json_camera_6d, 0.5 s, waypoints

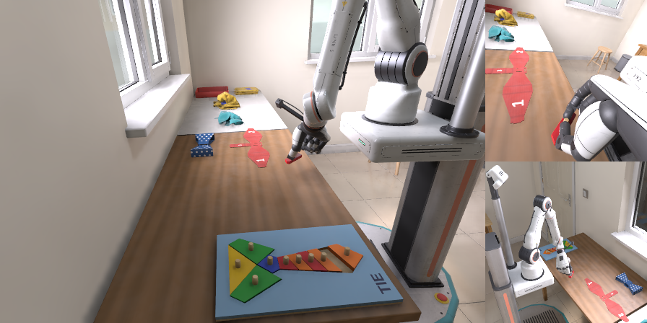R 187 -19 963, -28 76 59, 52 -39 76, 0, tips 24 50 154, 26 78 157, 9 64 89, -14 60 80, -31 59 72. Base. Camera 476, -4 -90 -43
{"arm": {"position": [0.187, -0.019, 0.963], "rotation": [-0.804, -0.523, 0.284, 0.523, -0.393, 0.757], "gripper": 0.000, "thumb": [0.024, 0.050, 0.154], "index": [0.026, 0.078, 0.157], "middle": [0.009, 0.064, 0.089], "ring": [-0.014, 0.060, 0.080], "little": [-0.031, 0.059, 0.072]}, "base": [0.000, 0.000, 0.000]}

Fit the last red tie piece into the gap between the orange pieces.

{"arm": {"position": [0.195, 0.065, 0.787], "rotation": [-0.939, -0.303, -0.162, -0.014, -0.437, 0.899], "gripper": 0.000, "thumb": [0.025, 0.057, 0.152], "index": [0.027, 0.072, 0.153], "middle": [0.009, 0.064, 0.089], "ring": [-0.014, 0.060, 0.079], "little": [-0.030, 0.059, 0.072]}, "base": [0.000, 0.000, 0.000]}
